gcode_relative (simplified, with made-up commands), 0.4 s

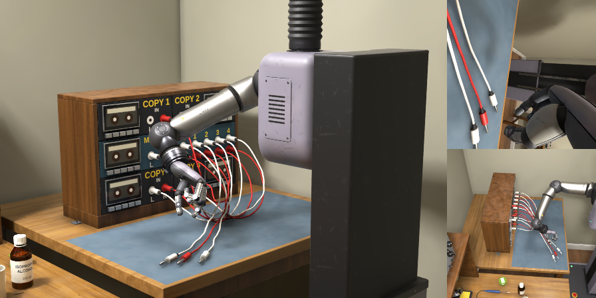R 342 52 898, -27 53 -81, -86 -51 -5, 10, tips 12 23 104, 13 56 105, 6 36 62, -8 34 55. Base. Camera -802 1023 1334, 71 -68 -19, -69 -72 0

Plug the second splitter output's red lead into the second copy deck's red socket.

G91 G1 X-14.1 Y14.9 Z-36.6 A2.2 B2.5 C-1.9 S10.5
